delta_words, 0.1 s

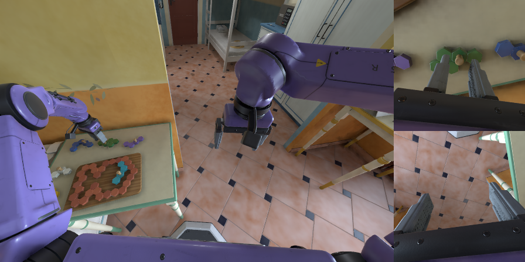R 109 304 213, 0 100 0, -100 0 6, 94. L -514 558 421, 0 100 0, -95 0 30, 34. Base. Camera 617, 0 76 65, 100 0 0

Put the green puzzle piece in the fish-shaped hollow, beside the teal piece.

R right 0 L down 1 tipaway 0 B500500500
